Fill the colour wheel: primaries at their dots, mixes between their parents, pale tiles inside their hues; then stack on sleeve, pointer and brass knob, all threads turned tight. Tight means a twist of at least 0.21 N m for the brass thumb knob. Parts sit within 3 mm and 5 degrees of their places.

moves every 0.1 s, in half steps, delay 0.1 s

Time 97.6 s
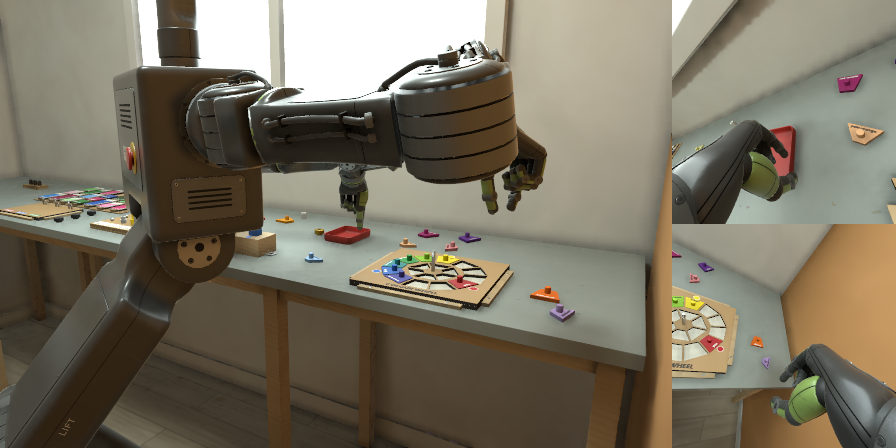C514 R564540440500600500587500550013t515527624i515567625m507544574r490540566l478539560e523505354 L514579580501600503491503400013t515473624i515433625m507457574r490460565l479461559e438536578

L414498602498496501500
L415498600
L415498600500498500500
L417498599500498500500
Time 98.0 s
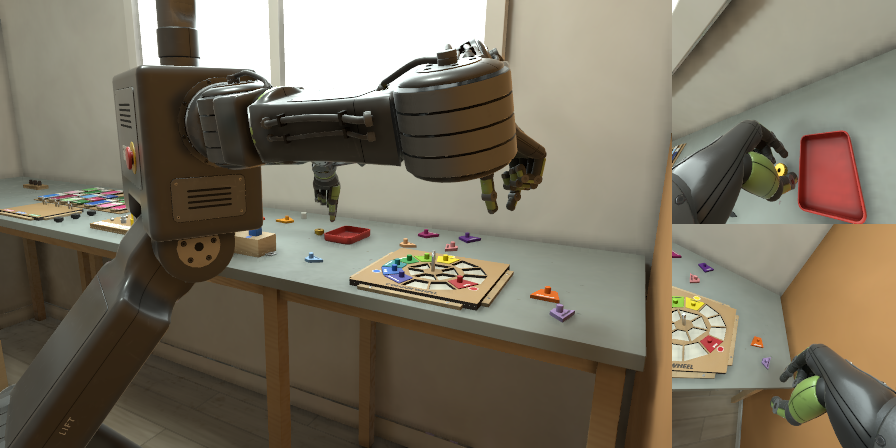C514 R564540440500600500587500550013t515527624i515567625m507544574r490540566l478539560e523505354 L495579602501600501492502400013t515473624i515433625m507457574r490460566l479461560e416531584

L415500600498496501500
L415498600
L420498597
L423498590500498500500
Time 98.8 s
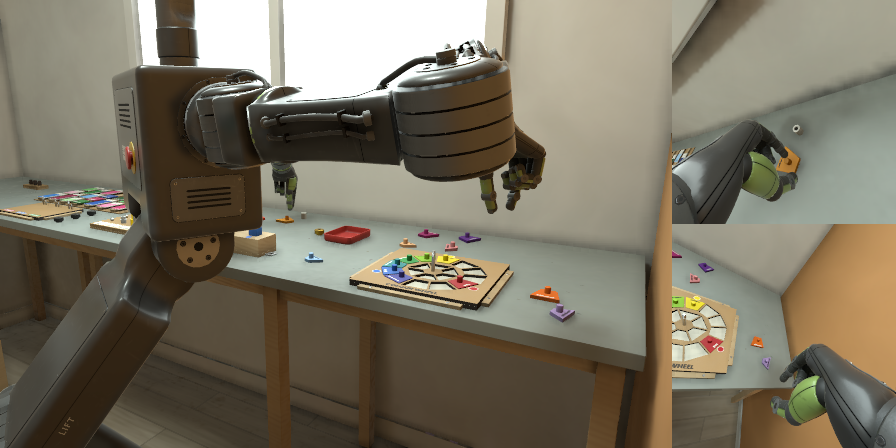C514 R564540441500600500587500550013t515527624i515567625m507544574r490540566l478539560e524505354 L462580641500600500495500400013t515473624i515433625m507457574r490460566l479461560e392520583

L486512515
L493512504
L497506499
hold
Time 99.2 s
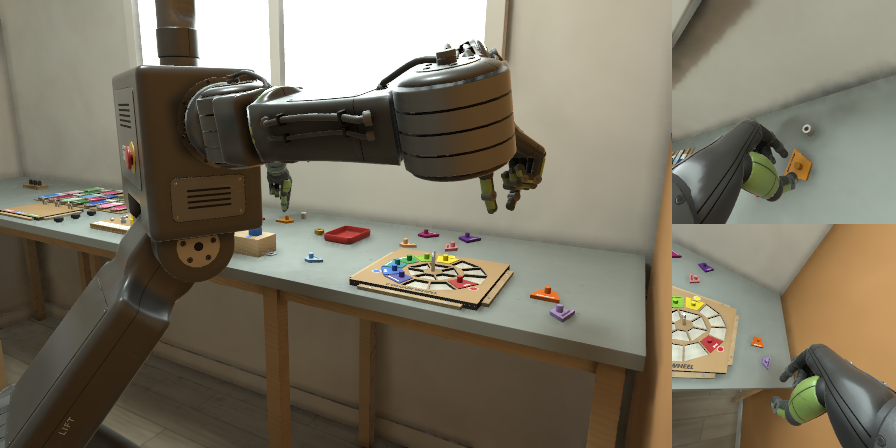C514 R564540441500600500587500550013t515527624i515567625m507544574r490540566l478539560e524505354 L458582645500600499496499400013t515473624i515433625m507457574r490460566l479461560e392520583

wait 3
L501496497
L502496496
hold
hold
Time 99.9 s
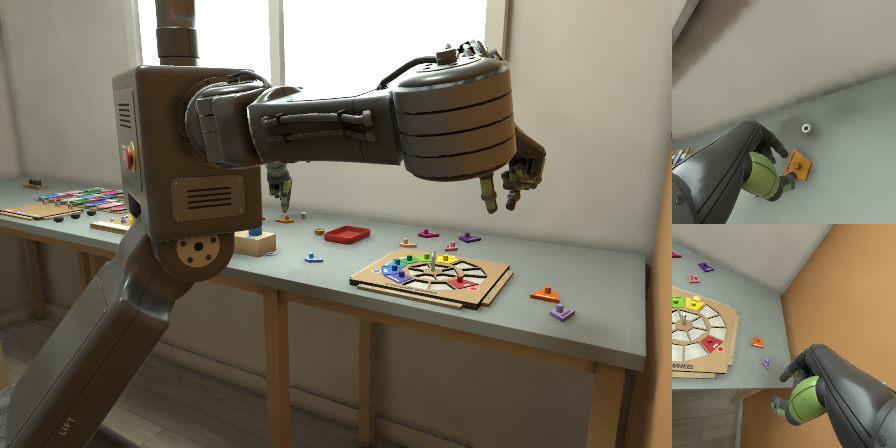C514 R564540441500600500587500550013t515527624i515567625m507544574r490540566l478539560e524505354 L459582645500600500496500400013t515473624i515433625m507457574r490460566l479461560e392520583

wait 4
L500508500
L498518501
L498524501
L498524501t500496500i500504500
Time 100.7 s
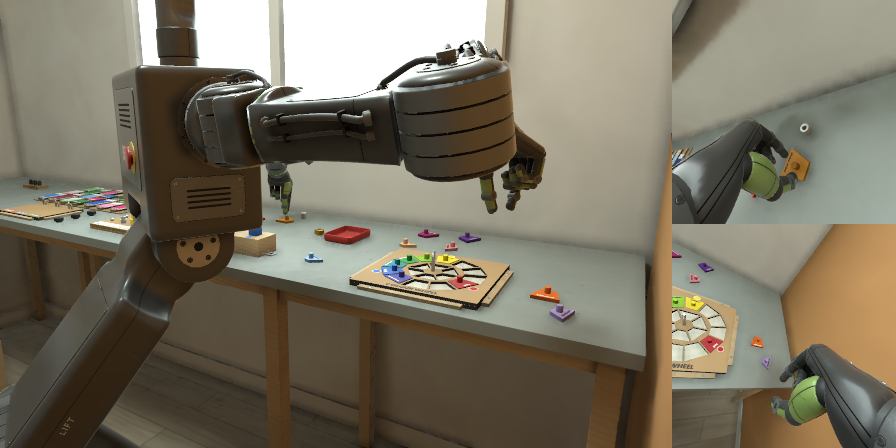C514 R564540440500600500587500550013t515527624i515567625m507544574r490540566l478539560e524505354 L459584645500600500496500400013t515473624i515433625m507457574r490460566l479461560e392521583

L499518498
L499510498t500496500i500504500
Lt499496500i500504500
Li500504500
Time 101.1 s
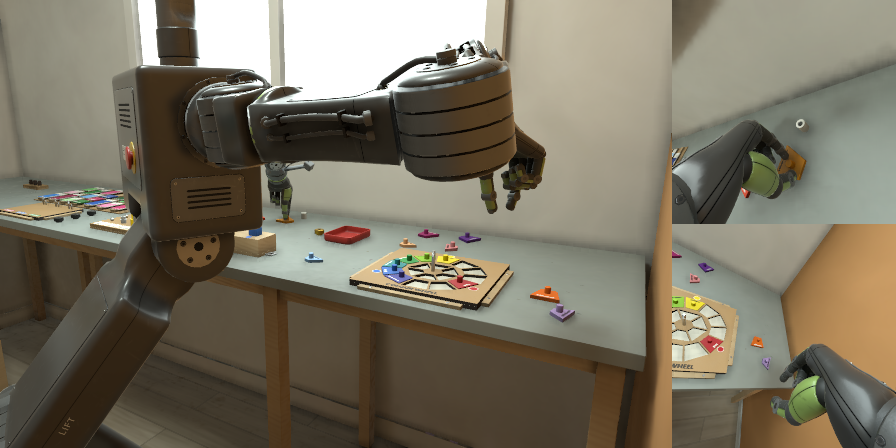C514 R564540441500600500587500550013t515527624i515567625m507544574r490540566l478539560e524505354 L459589646500600500496500400007t515469624i515437625m507457574r490460566l479461560e393522583

Lt500496500i501504500
Lt500496500i500505500
L499498498t500496500i500505500
Lt500498499i500503499
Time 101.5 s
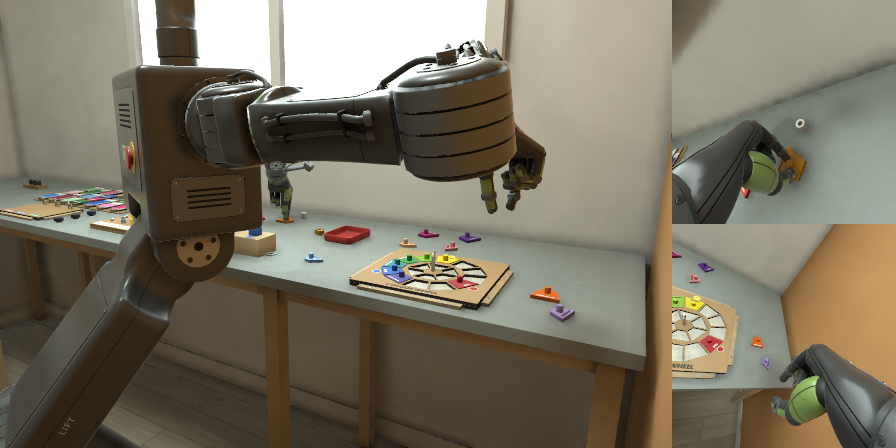C514 R564540440500600500587500550013t515527624i515567625m507544574r490540566l478539560e524505354 L459589646500600500496500400001t515465624i516441626m507457574r490460566l479461560e393522583

Lt501493497i501507497m500500497r500500498l500500498
Lt501492497i501507497r500500497l501500497
Lt501491497i501508497m500500497
L499498498t501492498m500500497r500500497l501499497
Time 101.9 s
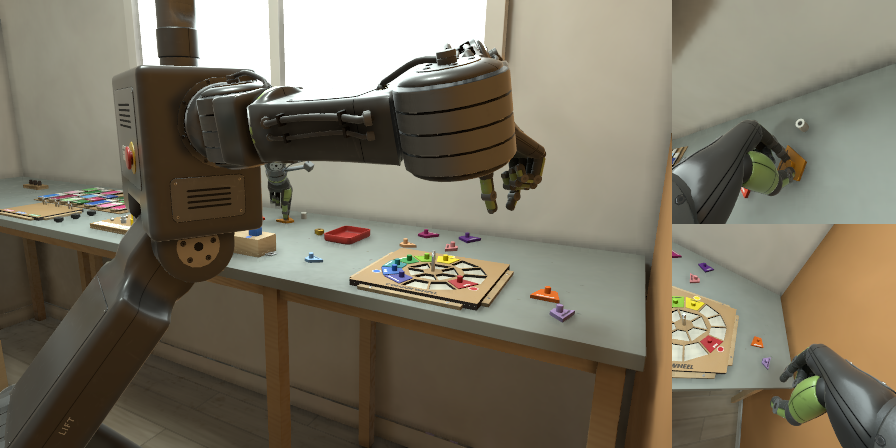C514 R564540441500600500587500550013t515527624i515567625m507544574r490540566l478539560e524505354 L459589646500600500496500400000t515464624i516442625m507457572r490460564l479461558e393522583

Lm500500497r500500497
Lm500500497l500500498
Lm500500497r499500497l500500498
hold
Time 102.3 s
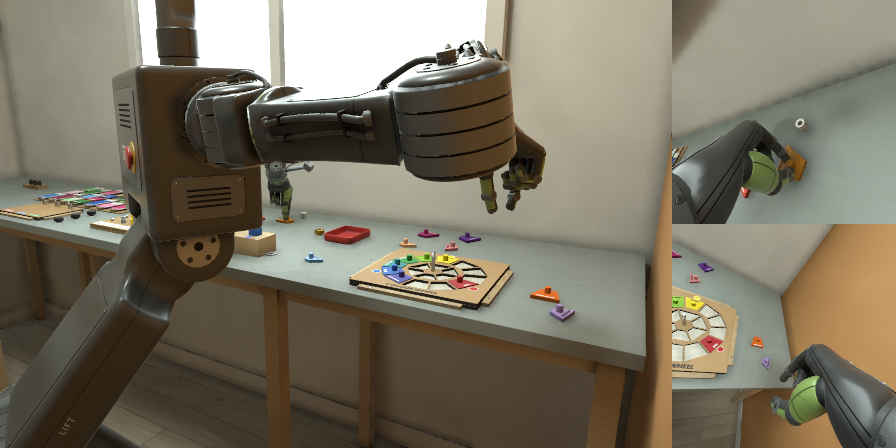C514 R564540440500600500587500550013t515527624i515567625m507544574r490540566l478539560e524505354 L459589646500600500496500400000t515464624i516443625m507456568r491460560l479460555e393522583

L502484496m500500497r500499497l500499498
L507458489500502500500
L523436472502510499500
L544426448502520499500m500499498r499499499l500499499
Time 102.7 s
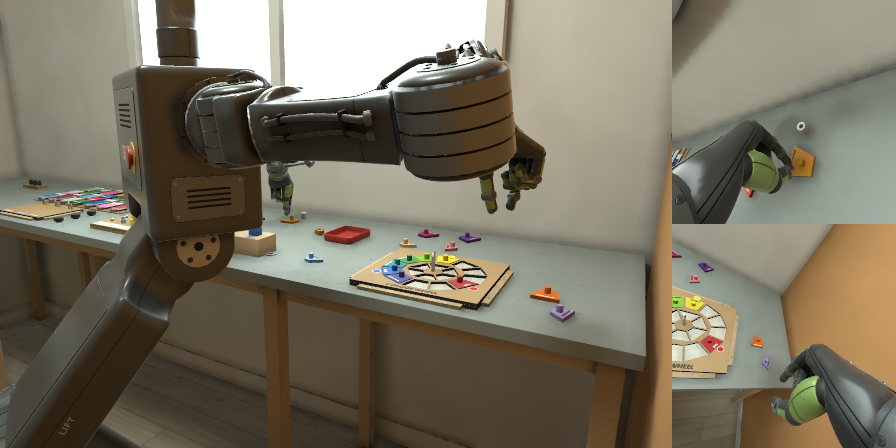C514 R564540441500600499587500550013t515527624i515567625m507544574r490540566l478539560e524505354 L460584644500600500494500400000t516459623i517447623m507456565r490459557l479459552e393521583

L560440429501528502500t499501501i499498502m499500510r500501509l500502507e505484504
L544468448501520502500t500500501
Lt500499501i500501501
Lt500497501i501504500
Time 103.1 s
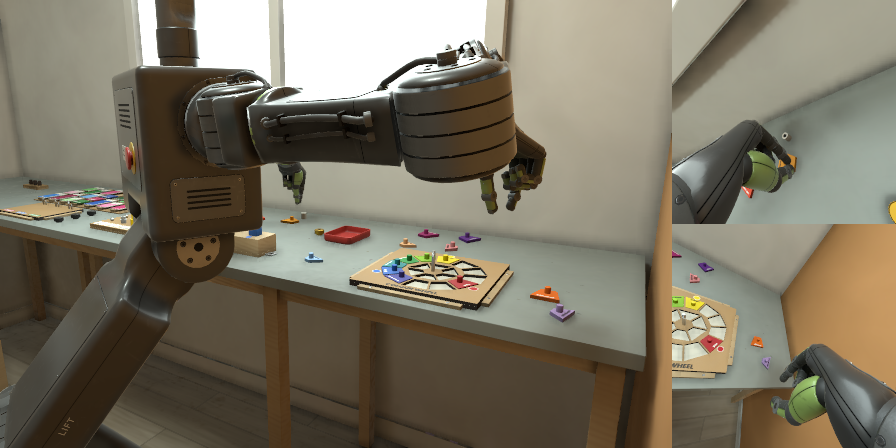C514 R564540440500600500587500550013t515527624i515567625m507544574r490540566l478539560e524505354 L470574633499600501479501402000t515460624i516445625m506457573r490460565l478461558e392518583

Lt500498500
Lt501495498i501506498m500500499
Lt501491497i501510497m500500497r500500498l501500498
Lt501494498i501506498
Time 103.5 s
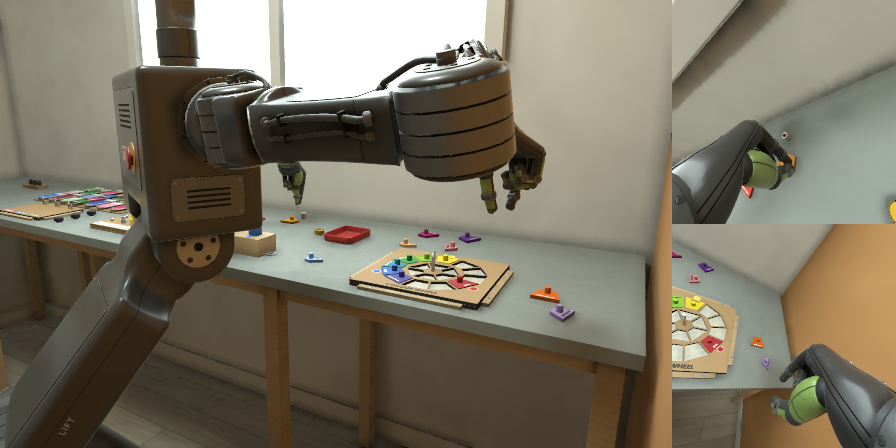C514 R564540441500600500587500550013t515527624i515567625m507544574r490540566l478539560e524505355 L470574634500600501479501402000t515459624i517448626m506456574r490460566l478461559e392518583

Lt500504500i499496500m501500500r500500499l500499500
Lt500512500i498487501m500500502r500500502l500500502
Lt500512500i499488500
Lt500509500i499486500
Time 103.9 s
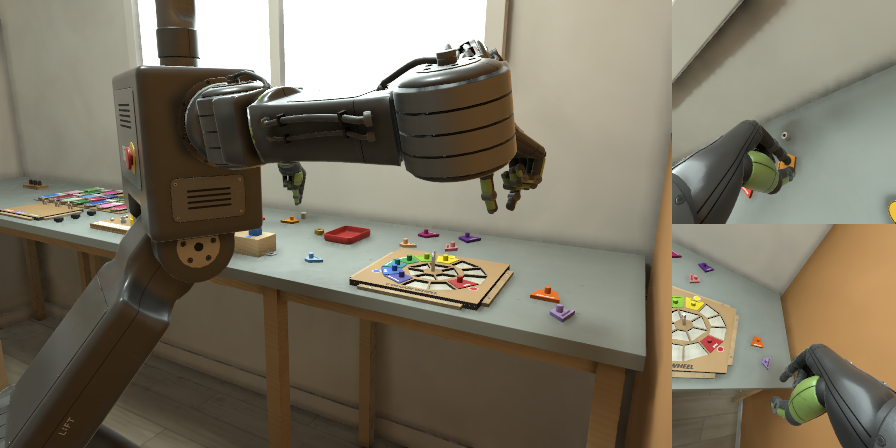C514 R564540440500600500587500550013t515527624i515567625m507544574r490540566l478539560e524505354 L470574634500600501479501402002t515466624i516442627m506456573r490460565l479461559e392518583

Li499493499
hold
hold
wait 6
B502496500
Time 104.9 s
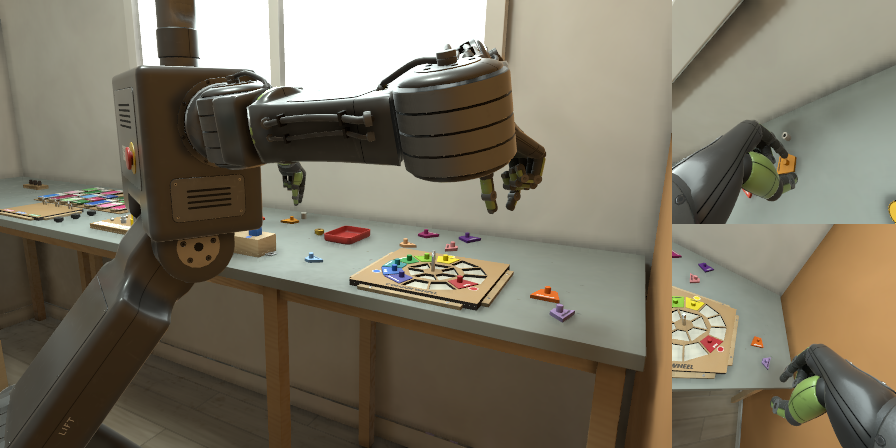C514 R564540440500600500587500550013t515527624i515567625m507544574r490540566l478539560e524505355 L470574634500600501480501402013t515473624i515434625m506456574r490460566l479461560e392518583

B507486499
L502496496 B512474498
B514470498
B511477499
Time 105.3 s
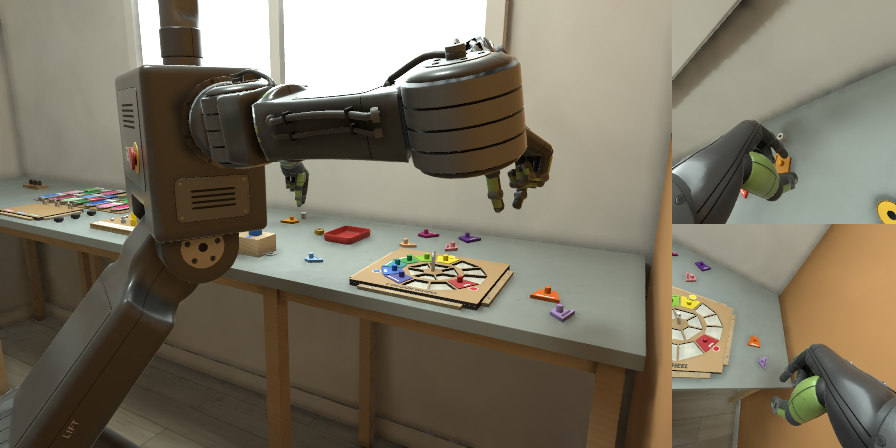C514 R567539438501600499587500550013t515527624i515567625m507544574r490540566l478539560e528505351 L474575631500600500479500402013t515473624i515434625m506456574r490460566l479461560e398518580

hold
hold
hold
hold
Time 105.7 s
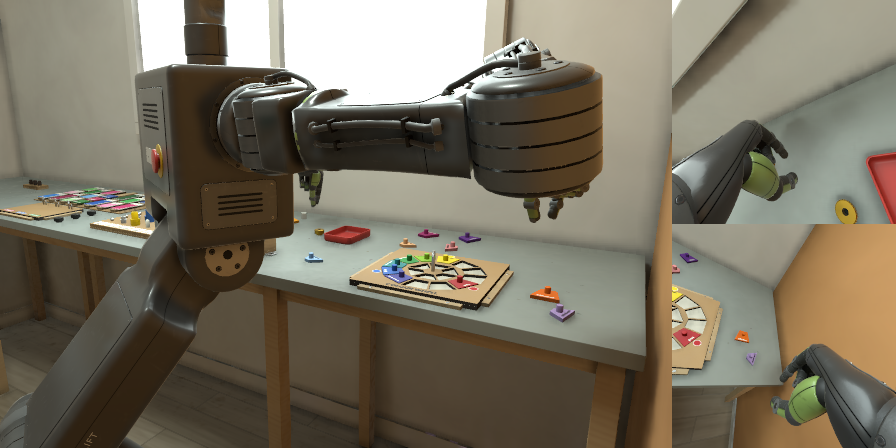C514 R575541431500600500587500550013t515527624i515567625m507544574r490540566l478539560e534505347 L482574625499600501479501402013t515473624i515434625m506456574r490460566l479461560e403518576

hold
hold
hold
hold
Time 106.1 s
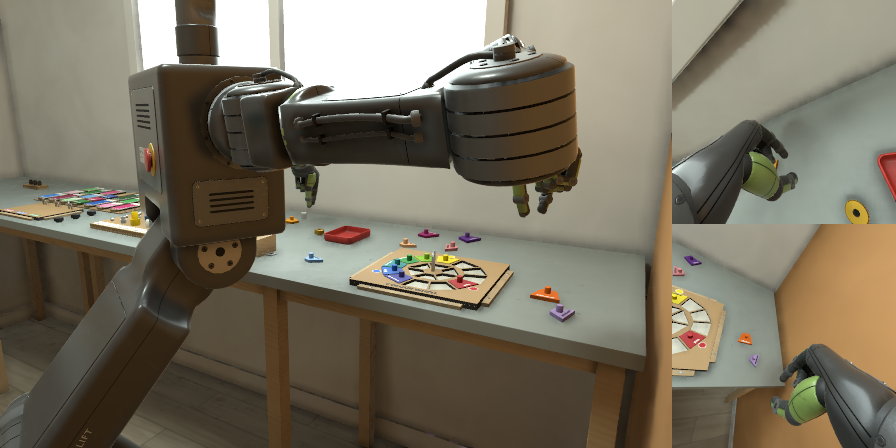C514 R574540433500600500587500550013t515527624i515567625m507544574r490540566l478539560e533505347 L481574626500600501479501402013t515473624i515434625m506456574r490460566l479461560e403518576

hold
L486498511500494500500
L474498523500486500500
L457502542500476500500
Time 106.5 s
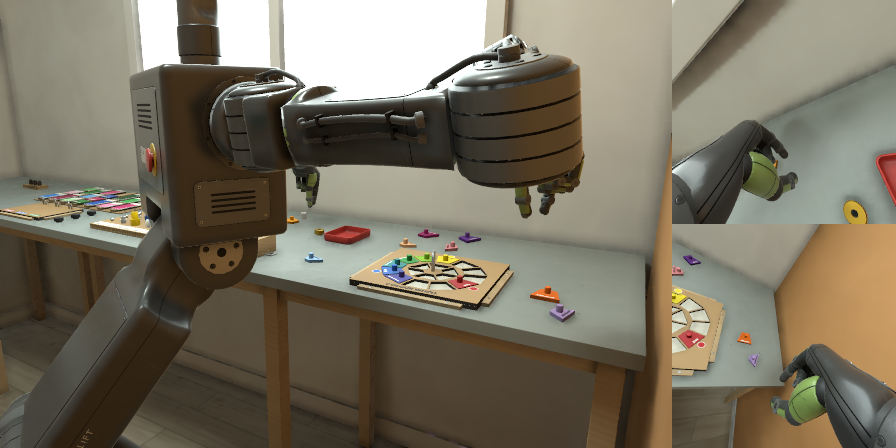C514 R574540433500600500587500550013t515527624i515567625m507544574r490540566l478539560e533505347 L480574627499600501481501402013t515473624i515434625m506456574r490460566l479461560e403518576

L444508554499470498500
L441518556499468498500
L446526553500470500500
L460526538500478500500
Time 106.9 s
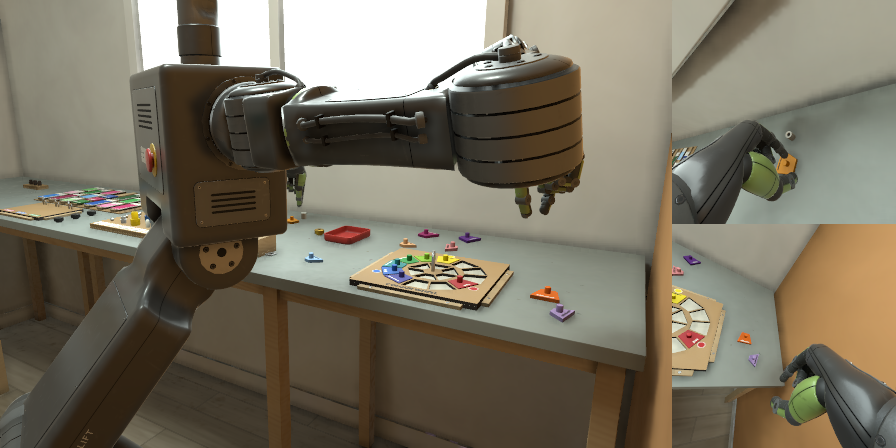C514 R574540433500600500587500550013t515527624i515567625m507544574r490540566l478539560e533505347 L469577638500600500501500400013t515473624i515434625m506456574r490460566l479461560e402518576

L473520525500486500500
L487510513500492500500
L495504503
hold
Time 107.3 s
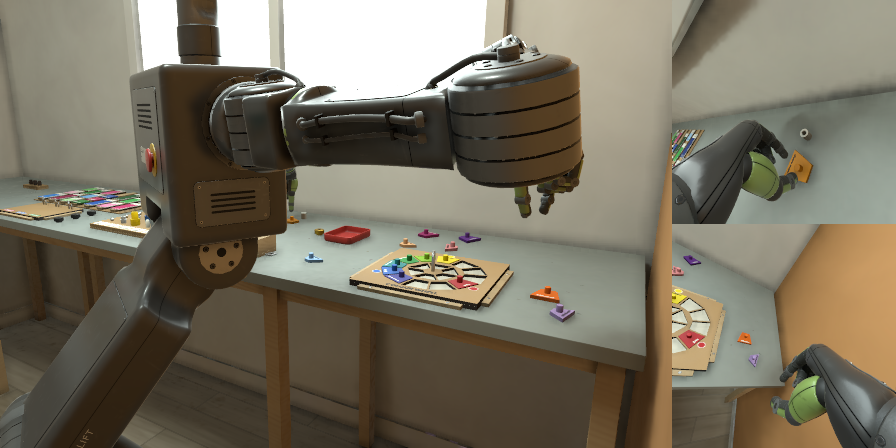C514 R574540433500600500587500550013t515527624i515567625m507544574r490540566l478539560e533505347 L463582645500600499513499401013t515473624i515434625m506456574r490460566l479461560e404520576

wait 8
L499496498
hold
hold
L499496498
hold
hold
hold
L499510498503496501500
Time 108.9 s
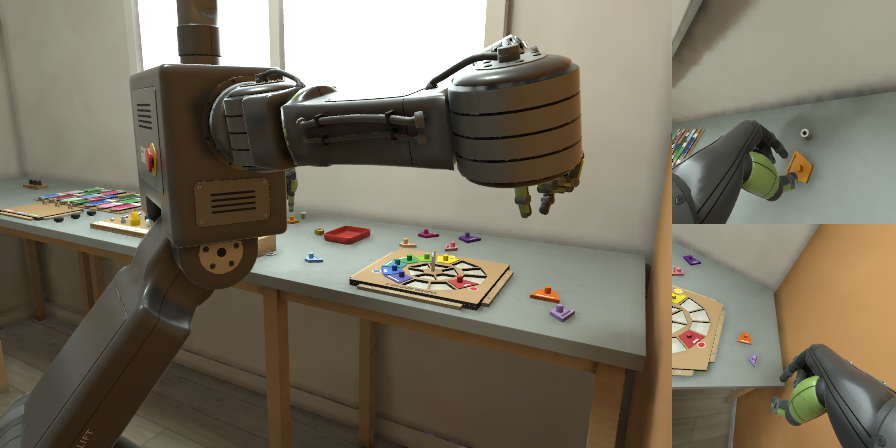C514 R574540433500600500587500550013t515527624i515567625m507544574r490540566l478539560e533505347 L463582645500600499514499401013t515473624i515434625m506456574r490460566l479461560e404520576

L498522497503494501500
L500528496
L499526498t500494500i500504500
L499520498
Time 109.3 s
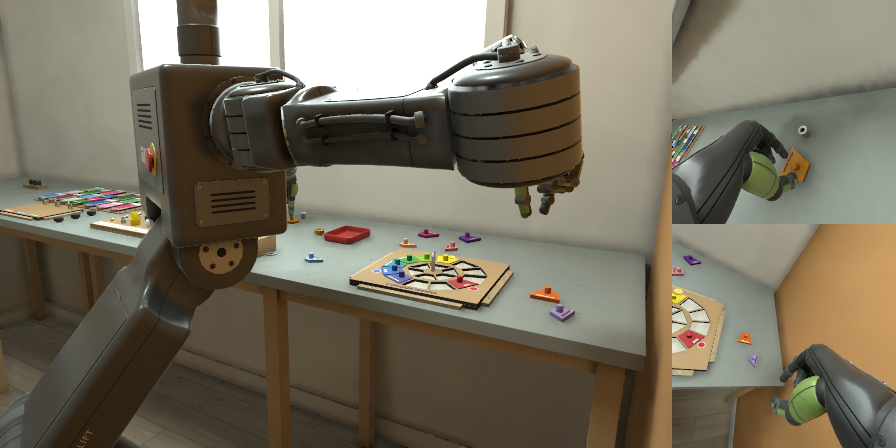C514 R574540433500600500587500550013t515527624i515567625m507544574r490540566l478539560e533505347 L463586644500600501516501401013t515473624i515434625m506456574r490460566l479461560e405522576

L499512498t500495500i501505500
Lt500496500i501505500
Lt500496500i501505500
Lt500496500i500505500
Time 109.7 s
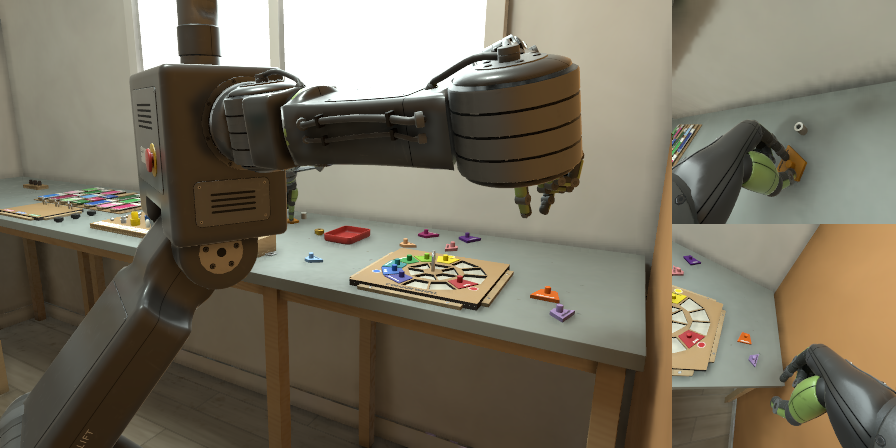C514 R574540433500600500587500550013t515527624i515567625m507544574r490540566l478539560e533505347 L463589644500600501516501401004t515467624i516439625m506456574r490460566l479461560e405523576

Lt499500500i500505500
Lt500496499i500504499r500500499
Lt501491497i501507497m500500497r500500497l500500498
L501494497t501490497i501507497l501500497
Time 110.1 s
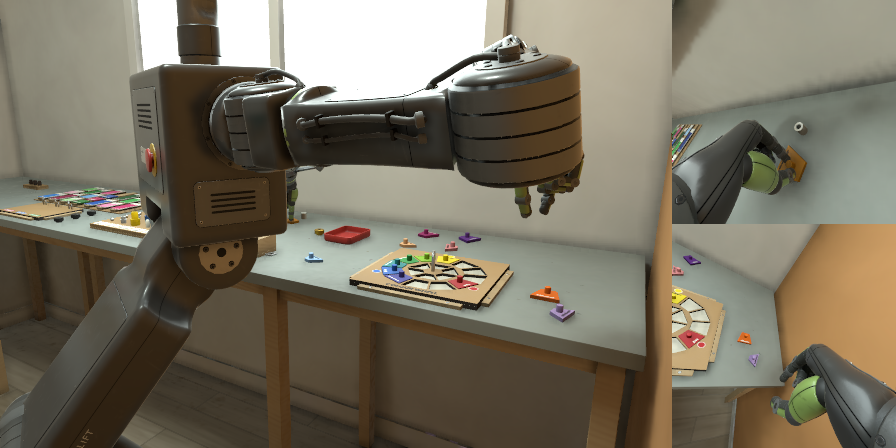C514 R574540433500600500587500550013t515527624i515567625m507544574r490540566l478539560e533505347 L463589644500600501516501401001t515465625i516443626m506456574r490460566l479461560e405523576

L507470491500502500500t501489497i501508497m500500497r500500497
L517442481500508500500t501493498i501506498m500500497r500500497l501500497
L536424455502518499500t500495499i501505499m500500497
L557426431502528499500m500500497r499499498l500499498
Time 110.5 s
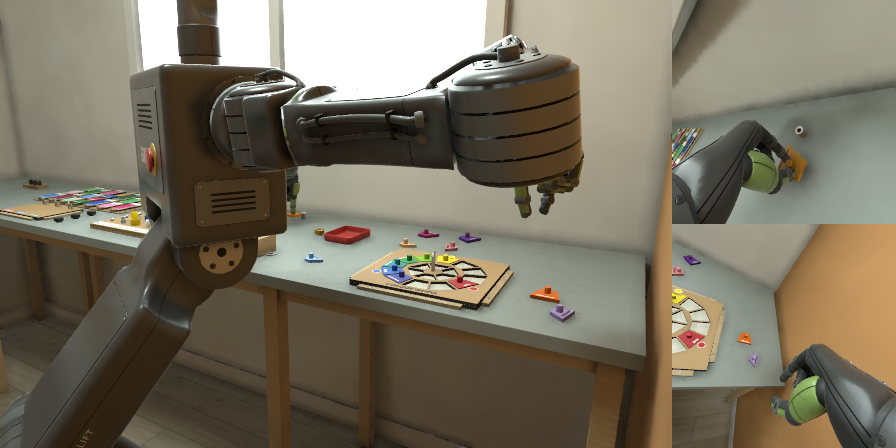C514 R574540433500600499587500550013t515527624i515567625m507544574r490540566l478539560e533505347 L465582642500600501512501401000t515464624i516442625m506456570r491460562l479461556e404521576

L577450410501538502500
L587476399501544502500t501494498i501506498
L592492396501546502500t501493498i501507498r500499499e522506506
L590498397502544499500t501492498m500500499l500499499
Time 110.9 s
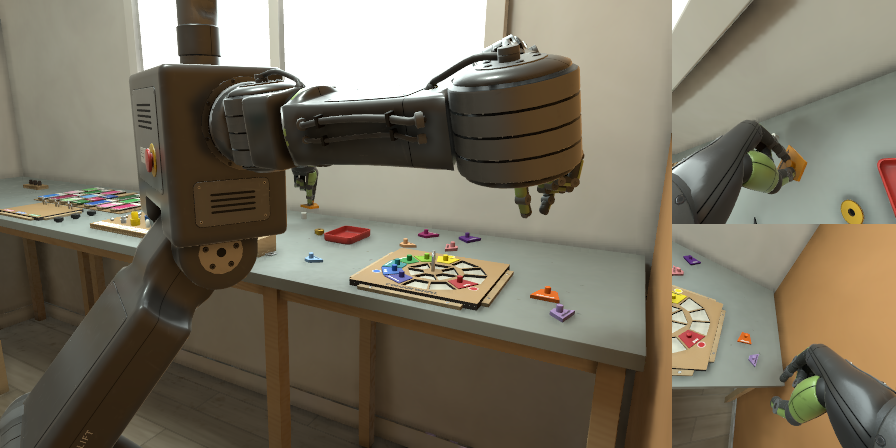C514 R574540433500600500587500550013t515527624i515567625m507544574r490540566l478539560e533505347 L482573622499600502483502401000t515464625i516442626m506456567r490459560l479460554e404519576

L591498395502544499500t501493498m500500498r500499498
L589498396500544500500t500495498i500505498m500500499r500499499
L591496395500544500500
L591498395502546499500m500500501r500500501l500501501
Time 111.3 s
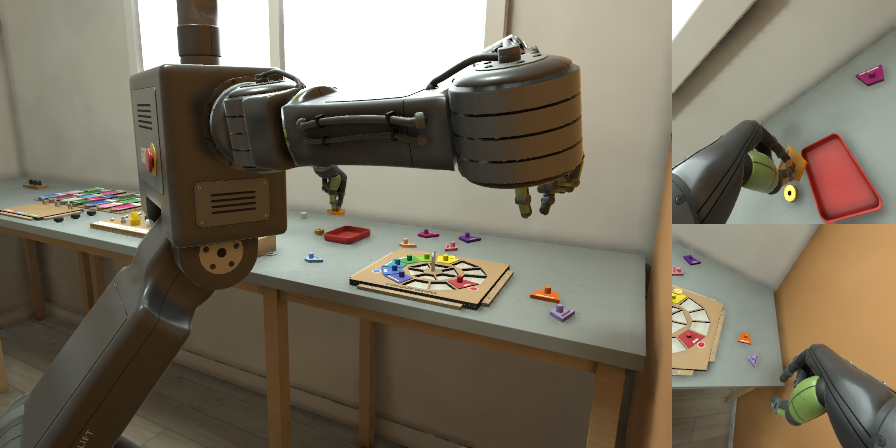C514 R574540433500600500587500550013t515527624i515567625m507544574r490540566l478539560e533505347 L502573600500600503452503412000t515465624i516443626m506456566r490458559l478459553e412523577

L589498396502546499500t501494499e567524499
L588498398502544499500e571520497
L590496397502544499500
L589496396502544499500
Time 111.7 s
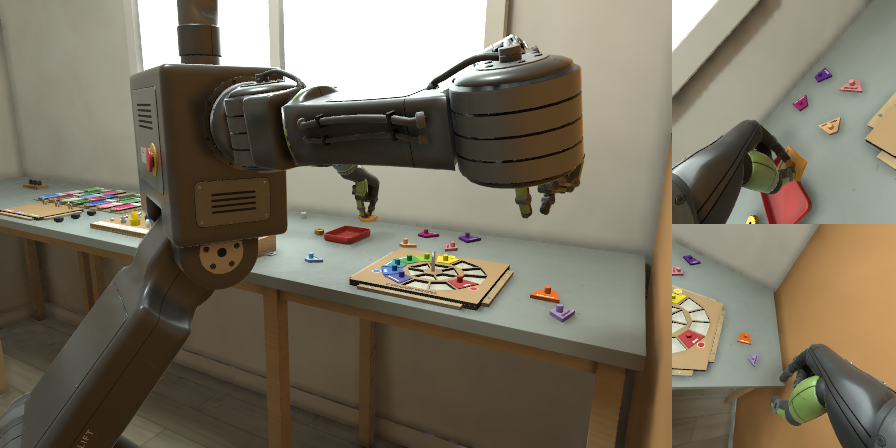C514 R574540433500600500587500550013t515527624i515567625m507544574r490540566l478539560e533505347 L523573578501600505425504433000t515464625i516442625m506456567r490458560l478460554e426528577

L588496398501544497500
L588498398501546497500
L587498399501544497500e587508474
L587496399502544496500e588502468
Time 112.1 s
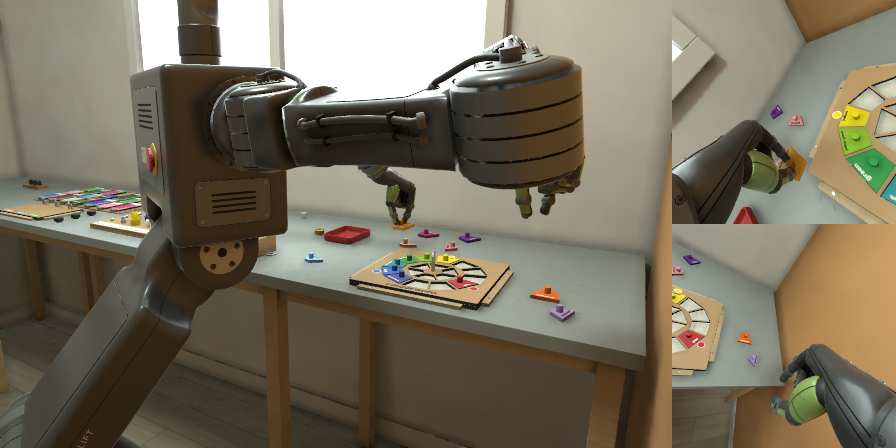C514 R574540433500600500587500550013t515527624i515567625m507544574r490540566l478539560e533505347 L543573555503600505408505462000t515464625i516442626m506456567r490458560l478460554e445534573

L587496399502544496500t500493498i501507498
L584498403501542497500t500492498i501508498m500500499r500500499l501499499
L574498414501536497500t501491497m500500498
L563498425501532497500i501509497m500500497r500499498l500499498
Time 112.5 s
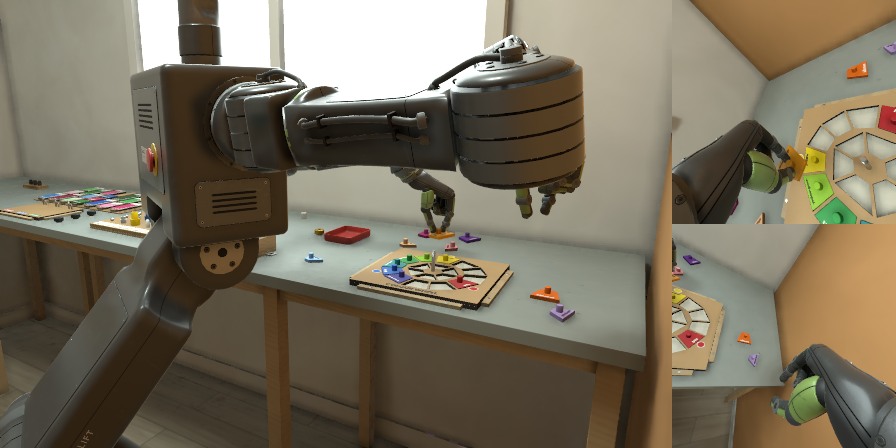C514 R574540432500600500587500550013t515527624i515567625m507544574r490540566l478539560e533505347 L562573534506600505400507493000t515464625i516442626m506456567r490458559l479459554e464534565

L546510445501524497500t501491497r500499498
L532522464499516498500m500499498r499499498l500499498
L517536481499510498500
L505542492t501493498i501506498
